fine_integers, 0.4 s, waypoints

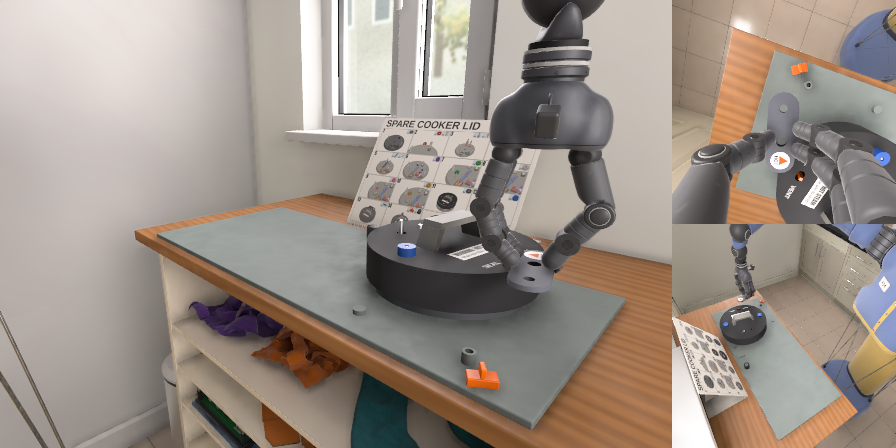R 753 -410 125, 1 0 -100, -54 84 -1, 19, tips 0 -22 177, 15 20 178, -15 20 179. Base. Camera 361 -702 278, 43 86 -27, 89 -45 -1
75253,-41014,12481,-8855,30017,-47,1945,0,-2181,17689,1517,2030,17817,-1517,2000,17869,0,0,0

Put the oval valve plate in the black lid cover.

77139,-26828,16197,-5514,30875,-123,422,0,-1557,17460,1517,1629,17668,-1517,1502,17711,3,6,-5
